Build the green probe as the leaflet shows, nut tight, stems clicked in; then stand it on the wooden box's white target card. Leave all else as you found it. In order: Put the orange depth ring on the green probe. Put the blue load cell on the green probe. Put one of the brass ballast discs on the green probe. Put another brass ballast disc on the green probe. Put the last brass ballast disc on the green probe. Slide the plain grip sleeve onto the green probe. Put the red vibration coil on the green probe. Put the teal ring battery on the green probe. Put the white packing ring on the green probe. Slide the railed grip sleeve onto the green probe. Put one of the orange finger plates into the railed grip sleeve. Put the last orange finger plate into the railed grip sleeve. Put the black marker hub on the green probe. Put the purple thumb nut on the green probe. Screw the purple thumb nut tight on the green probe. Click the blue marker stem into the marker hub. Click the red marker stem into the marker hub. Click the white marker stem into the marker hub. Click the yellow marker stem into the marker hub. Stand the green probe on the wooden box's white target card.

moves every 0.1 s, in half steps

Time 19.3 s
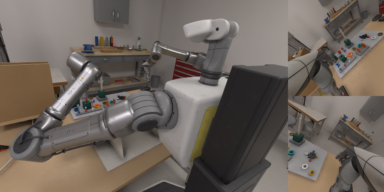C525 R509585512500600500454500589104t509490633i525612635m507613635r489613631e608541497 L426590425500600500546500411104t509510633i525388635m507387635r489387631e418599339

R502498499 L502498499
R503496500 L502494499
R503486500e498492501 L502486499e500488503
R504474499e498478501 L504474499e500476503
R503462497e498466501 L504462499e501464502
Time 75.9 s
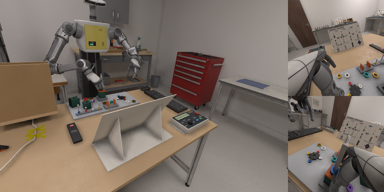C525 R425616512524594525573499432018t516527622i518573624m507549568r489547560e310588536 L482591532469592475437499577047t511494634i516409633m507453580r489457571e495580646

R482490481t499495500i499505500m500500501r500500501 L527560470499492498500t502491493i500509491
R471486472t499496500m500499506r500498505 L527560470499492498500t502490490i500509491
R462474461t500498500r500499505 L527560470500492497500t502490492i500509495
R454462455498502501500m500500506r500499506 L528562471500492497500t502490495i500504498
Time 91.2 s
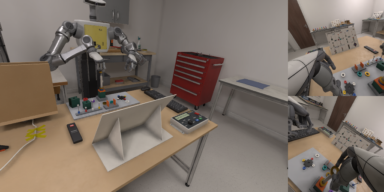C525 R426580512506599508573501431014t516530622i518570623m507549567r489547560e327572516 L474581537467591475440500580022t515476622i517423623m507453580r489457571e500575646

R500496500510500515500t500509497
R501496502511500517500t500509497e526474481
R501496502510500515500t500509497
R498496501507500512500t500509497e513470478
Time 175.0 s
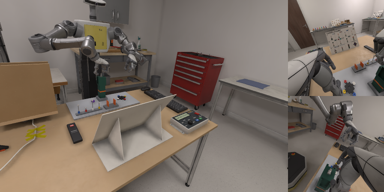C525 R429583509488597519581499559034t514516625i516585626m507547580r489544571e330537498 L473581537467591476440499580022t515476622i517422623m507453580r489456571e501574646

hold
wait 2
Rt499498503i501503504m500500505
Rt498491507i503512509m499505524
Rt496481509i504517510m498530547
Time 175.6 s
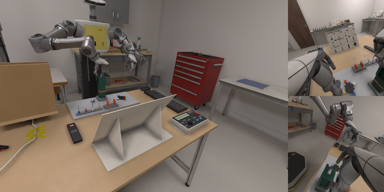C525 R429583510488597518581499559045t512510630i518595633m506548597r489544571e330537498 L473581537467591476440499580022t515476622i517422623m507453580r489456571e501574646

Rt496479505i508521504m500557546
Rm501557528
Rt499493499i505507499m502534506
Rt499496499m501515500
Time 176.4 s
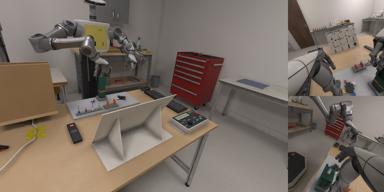C525 R429582509488598518581499559097t509493634i525607636m507605636r489544571e331536498 L473581537467591476440499580022t515476622i517422623m507453580r489456571e501574646

R512488480496498498500t502510501i500490500m500489500
R515496474495498497500t501506500i500490499m500489499e522492498
R517510473493498495500i500490500m500489500
R517524473493498495500t500501498i500490500m500489500
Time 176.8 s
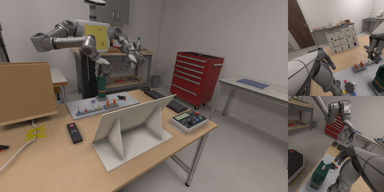C525 R432583503490598515580499560074t511502634i525594635m507591635r489544571e334535498 L473581537467591476440499580022t515476622i517422623m507453580r489456571e501574646

R515534474495498497500t501505499i500490500m500490500
R517536473495498497500t501508500i500489500m500490500
R515536474493498495500t502510500i500489500m500489500
R515536474493500495500t502511500i500489500m500489500
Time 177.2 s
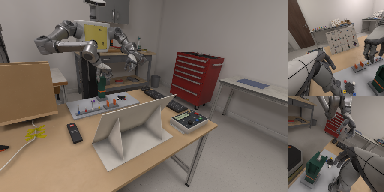C525 R436591497492599511579499562051t512511634i525580635m507577635r489544571e338539499 L473581537467591476440499580022t515476622i517422623m507453580r489456571e501574646

R515536474493500495500t502511500i500489500m500489500
R515536474493498495500t502511500i500489500m500495500
R515536474492498496500t502511501i500495500m500496500
R515536474492498496500t502510501i500496500
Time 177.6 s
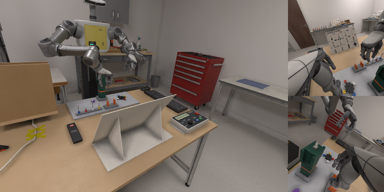C525 R439599491495600507578500562028t514525634i525570635m507569635r489544571e343542500 L473581537467591476440499580022t515476622i517422623m507453580r489456571e501574646

R515536474495498497500t502510500
R515536474495498497500t500503499i500496499m500497499
R513536476493498495500i500499500m501500500
R513534476493500495500t500502500
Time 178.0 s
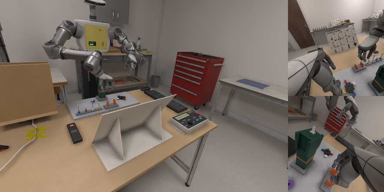C525 R443607485497600504577500564021t515530634i525567635m507567635r489544571e348545502 L473581537467591476440499580022t515476622i517422623m507453580r489456571e501574646

R513530478495500497500t500507499i500498499m500498499r500500499
R512526480495500497500t501514497i499494498m499494498r500500497
R510522487495498497500t500499500i500501500m499500500r500500501
R505518488t499496501m500503501
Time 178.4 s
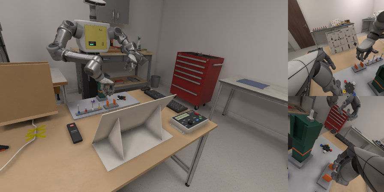C525 R445612482499600501577500564008t517540632i525564634m506564634r489544569e353548504 L473581537467591476440499580022t515476622i517422623m507453580r489456571e501574646

R505510493r500500502
hold
hold
hold
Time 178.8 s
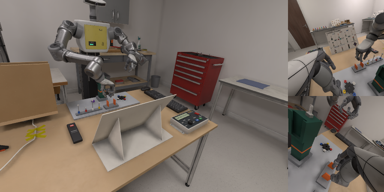C525 R446613480499600501577500564018t516533634i525567635m507568635r489544572e355548505 L473581537467591476440499580022t515476622i517422623m507453580r489456571e501574646

R496514501499500498500
R497532500
R498540501e519512510
R500536503
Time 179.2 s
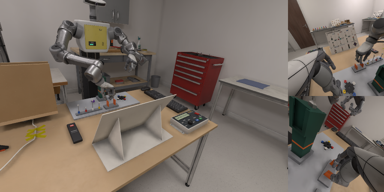C525 R446620480500600500577500564018t516533634i525567635m507568635r489544572e356550506 L473581537467591476440499580022t515476622i517422623m507453580r489456571e501574646

R498530501497500500500
R497526503
R497514503
hold
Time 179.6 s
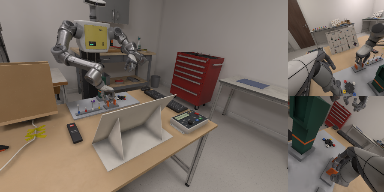C525 R446625480500600500577500564018t516533634i525568635m507568635r489544572e357552507 L473581537467591476440499580022t515476622i517422623m507453580r489456571e501574646

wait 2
Rt500503500i500497500m500497500
Rt501504500i500496500m500496500
Ri500496500m500496500
Rt500503500i500496500m500496500
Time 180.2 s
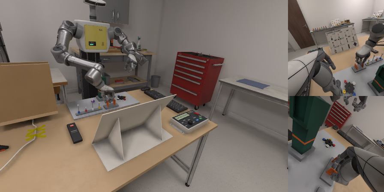C525 R446625480500600499577500564010t516537634i525564635m507564635r489544572e357552507 L473581537467591476440499580022t515476622i517422623m507453580r489456571e501574646

Rt500503500i500496500m500496500
Ri500495500m500496500
Rt500503500i500495500m500495500
Rt500503500i500495500m500495500
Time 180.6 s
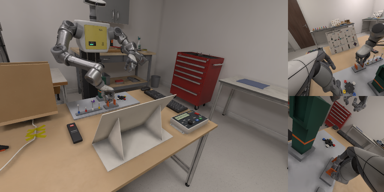C525 R446625480500600499577500564002t517540634i526558636m507558635r489544572e357552507 L473581537467591476440499580022t515476622i517422623m507453580r489456571e501574646

Rt500503500i500497500m500496500
Rt500503499i499498499m500499499
Rt501510497i499496498m500497498r500500497
Rt502516494i498493497m499495496
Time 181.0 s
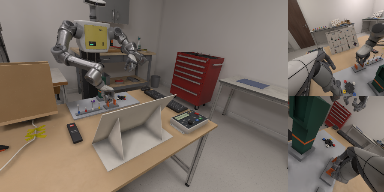C525 R446625480500600499577500564001t517540634i526557635m507557635r489544571e357552507 L473581537467591476440499580022t515476622i517422623m507453580r489456571e501574646

R498492501t501516494i498492497m499494497r500500497
R498480501t501516494i498491496m499493496r500500497
R498466501t501515495r500500497
R498458504t501515495r500500497
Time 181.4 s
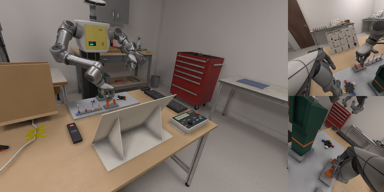C525 R446620480500600499577500564000t517542634i526557635m506557634r489544566e356551506 L473581537467591476440499580022t515476622i517422623m507453580r489456571e501574646

R488446507501500502500t501515495i498491497m500493497r500501497
R473434515505500503500t501516494r500501497
R458424522508500504500t501515494r500501497
R446420529509498505500t501515494r500501497e442462478
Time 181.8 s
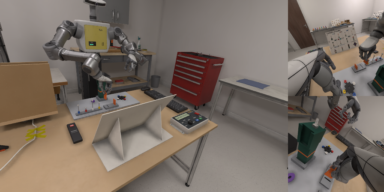C525 R440607483498600502577500564000t517542634i526557635m507557635r489545562e348546503 L473581537467591476440499580022t515476622i517422623m507453580r489456571e501574646

R439420533511498507500t501515494
R437418534509498508500t501516494r500501499
R439422536512500508500t501516494r500501499
R441420536512500508500t501516494
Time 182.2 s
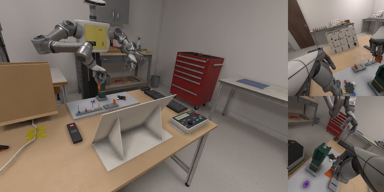C525 R428591490493599508576500565000t517542634i526556635m507557635r489546560e334538499 L473581537467591476440499580022t515476622i517422623m507453580r489456571e501574646

R448422541512500508500t501516494
R463424549511498507500t501516494
R481430558509498508500t501516494
R496438564509498508500t501515494
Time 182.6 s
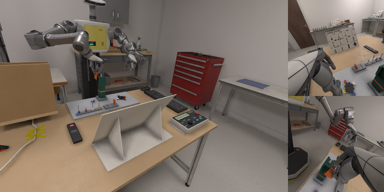C525 R421576501489598514576500565000t517542634i526556635m507557635r489546560e326532498 L473581537467591476440499580022t515476622i517422623m507453580r489456571e501574646

R504458557t501515494
R503486541505500503500t501516494
R502506524t501516495
Rt501516495
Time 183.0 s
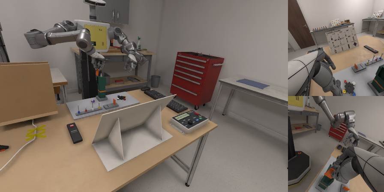C525 R421574508486598516576500565000t517542634i526556635m507557635r489546560e326531497 L473581537467591476440499580022t515476622i517422623m507453580r489456571e501574646

R500500506503500500500t501516494e504496499
Rt501516494
Rt501515494
R498500501t501515494
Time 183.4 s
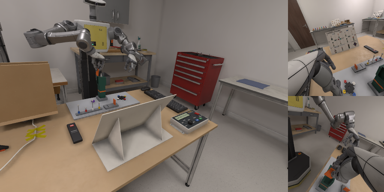C525 R421574508486598517576499565000t517542634i526557636m507557635r489546560e326530497 L473581537467591476440499580022t515476622i517422623m507453580r489456571e501574646

R499502498502506499500t501515494
R499508496505516496500t501515494
R499510496505518496500t501515494
R499510498503512497500t501515494
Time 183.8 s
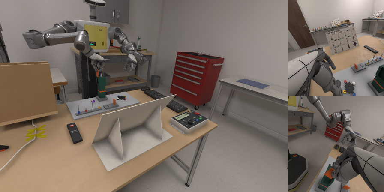C525 R422575507489597521581496559000t517542634i526556635m507557635r489546560e323531498 L473581537467591476440499580022t515476622i517422623m507453580r489456571e501574646

R501508502t501515494
R504504505t501515494
R504502505t501516494
R505498503t501516495
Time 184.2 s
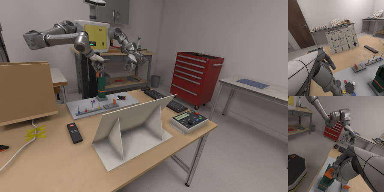C525 R422577507490597522582496557000t517542633i526556635m507557635r489546560e323532498 L473581537467591476440499580022t515476622i517422623m507453580r489456571e501574646

R506498500t501515495
R506498498t501515494
R505498496497500500500t501516494
R503498497t501516494
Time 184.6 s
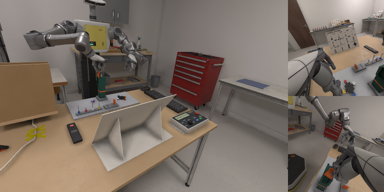C525 R424577506490597521582496557000t517542634i526556635m507557635r489546560e324532498 L473581537467591476440499580022t515476622i517422623m507453580r489456571e501574646

R500498500495500497500t501515494
R497500505491500492500t501515494i497491496
R492500509485500489500t501515494
R490500513484500487500t501516494
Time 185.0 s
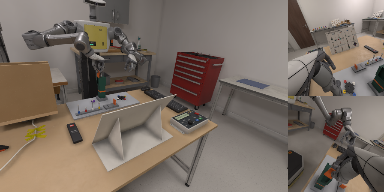C525 R423577507496599513582496558000t517542634i526556635m507557635r489546560e322532498 L473581537467591476440499580022t515476622i517422623m507453580r489456571e501574646

R490502513484500487500t502516495i498492497
R492506512485500489500t501516495
R494508508488500492500t501516495
R495510507492500494500t501515494i497491496
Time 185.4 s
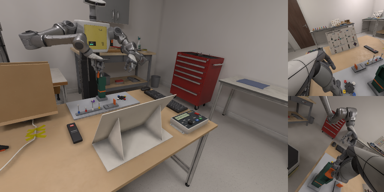C525 R422579508503600504581496558000t517542634i526557636m507557635r489546560e316533499 L473581537467591476440499580022t515476622i517422623m507453580r489456571e501574646

R495512504t501515494
R497516503t501515494
R498512501t501515494
R500506503t501515494
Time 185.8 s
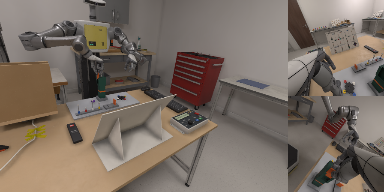C525 R422581508504600503581495558000t517542634i525557635m507557635r489546560e314535500 L473581537467591476440499580022t515476622i517422623m507453580r489456571e501574646

Rt501515494
Rt501515495
Rt501515495
R498498501t501508497i499496498m499496498
Rt500500499i500500501m500500501
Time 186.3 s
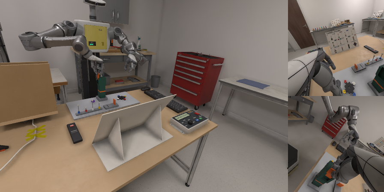C525 R422582508504600503581495558000t517542634i525557635m507557635r489546560e314535500 L473581537467591476440499580022t515476622i517422623m507453580r489456571e501574646

Rt500499500i500501500m500501500
hold
Rt500500499i500501499m500501499
Rt500499500i500502500m500502500
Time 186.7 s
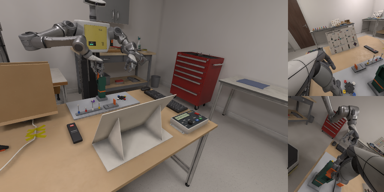C525 R422582508504600503581495558003t517540634i525558635m507559635r489546560e314535500 L473581537467591476440499580022t515476622i517422623m507453580r489456571e501574646

Rt499495500i500505500m500505500r500500501
Rt499492500i500509500m500509500r500498505
Rt499494500r500497507
Rt500498500r500497507
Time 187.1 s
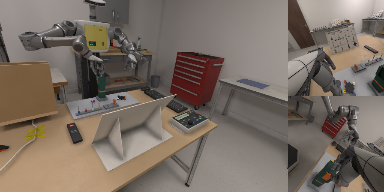C525 R422582508504600503581495558017t516533634i525566635m507567635r489544565e314535500 L473581537467591476440499580022t515476622i517422623m507453580r489456571e501574646

Rr500499506
hold
Ri501502500
R498496501r500500501
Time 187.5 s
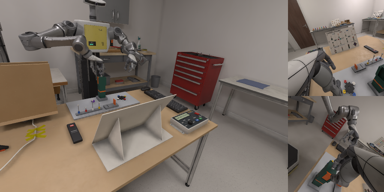C525 R421582508504600503581495558018t516533634i525567635m507568635r489543570e314535500 L473581537467591476440499580022t515476622i517422623m507453580r489456571e501574646

R497490500t500500501
R494482500i500501501
R496472498
R500460497i499499500
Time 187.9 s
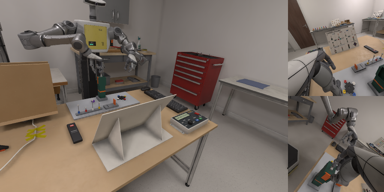C525 R421578508504600503581495558019t516533635i526569636m507568635r489543571e314533500 L473581537467591476440499580022t515476622i517422623m507453580r489456571e501574646

R515478490500498500500
R539518481498498501500
R556554474498496501500
R564568470497496503500
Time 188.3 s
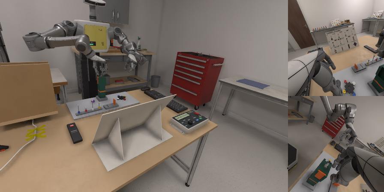C525 R429583503503600503580496560019t516533635i525568635m507568635r489543571e322535499 L473581537467591476440499580022t515476622i517422623m507453580r489456571e501574646

R564570470e578532503
R564568470496498501500
R564568470496496501500
R564570470
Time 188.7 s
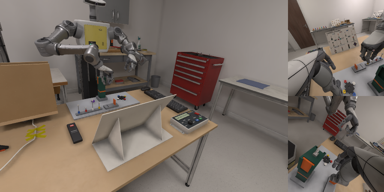C525 R440595497501600502579498562019t516533635i525568635m507568635r489543571e338542500 L473581537467591476440500580022t515476622i517422623m507453580r489456571e501574646

R564568470497496500500
R561566470496496501500
R553560473
R544548478494498500500
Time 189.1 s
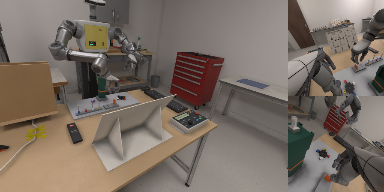C525 R453609491500600502577499564019t516533635i525568635m507568635r489543571e356547504 L474581537467591476440499580022t515476622i517422623m507453580r489456571e501574646

R530532486
R513514494
hold
hold
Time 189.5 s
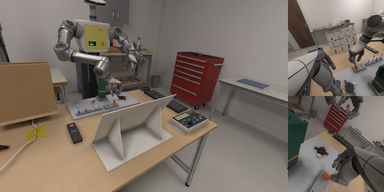C525 R457613489500600500577500564019t516533635i525568635m507568635r489543571e362548507 L474581537467591476440499580022t515476622i517422623m507453580r489456571e501574646

hold
hold
R497516503
R497534503
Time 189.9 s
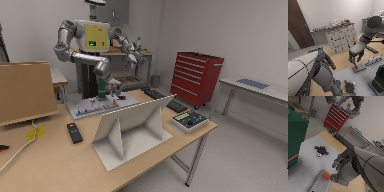C525 R457616489500600500577500564019t516533635i525568635m507568635r489543571e362548507 L474581537467591476440499580022t515476622i517422623m507453580r489456571e501574646

R498542504
R498536504
R497530503500500500500
R497524503
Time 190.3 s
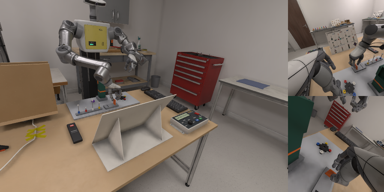C525 R457623489500600500577500564019t516533635i525568635m507568635r489543571e364552509 L474581537467591476440499580022t515476622i517422623m507453580r489456571e501574646

R498514501
hold
hold
hold
Rt501504500i500497500m500497500
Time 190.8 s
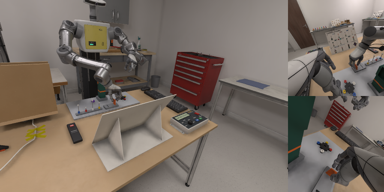C525 R457625489500600500577500564018t516533635i525568635m507568635r489543571e365553510 L473581537467591476440499580022t515476622i517422623m507453580r489456571e501574646

Rt501506500i500495500m500495500
Rt501506500
Rt501505500i500495500m500495500
Rt501505500i500495500m500495500
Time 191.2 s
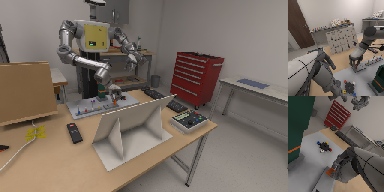C525 R457625489500600500577500564005t517540635i525562636m507562635r489543571e365553510 L474581537467591476440499580022t515476622i517422623m507453580r489456571e501574646

Rt501505500i500495500m500495500
Rt501505500i500495500m500495500
Rt500502499i500499499m500499499
Rt501509497i499496498m499497498r500501499
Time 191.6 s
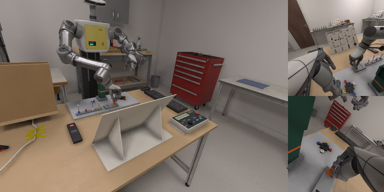C525 R457625489500600500577500564001t517542635i526559636m507559635r489543571e365553510 L473581537467591476440499580022t515476622i517422623m507453580r489456571e501574646

Rt502516494i499494497m499495497r500500497
Rt502518493i498492497m499493496r500500497
Rt502517493i498491497m499492496r500500497
R497492503t501517494r500500497
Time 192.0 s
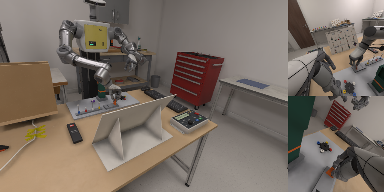C525 R457625489500600500577500564000t517544634i525559635m506559635r489543568e365553510 L474581537467591476440499580022t515476622i517422623m507453580r489456571e501574646

R497480503t501516494r500500497
R498468501t501516494r500501497e499480490
R498456501t501517494m500493497r500501497
R497444513501500502500t501517494r500501497
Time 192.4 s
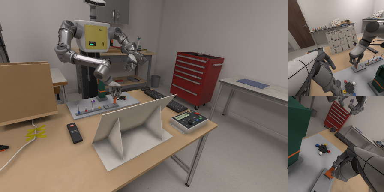C525 R457618489500600500577500564000t517544634i525559636m506558635r489544563e363550508 L474581537467591476440499580022t515476622i517422623m507453580r489456571e501574646

R492432531505500503500t501517494r500501497
R487424550507500505500t501517493
R483422564508500506500t501517493r500501499
R480422566511500507500t501517493r500502499
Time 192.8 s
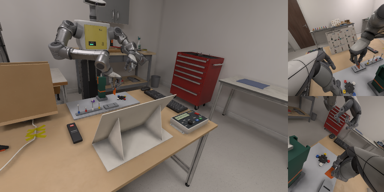C525 R454603499497600504577500564000t517544634i525559636m506559635r489546561e356545504 L473581537467591476440499580022t515476622i517422623m507453580r489456571e501574646

R475422563511498507500t501516493
R467422554511498507500t501516493e473468483
R459424548511500507500t501516494e467466483
R453426537511500507500t501517494e466466484
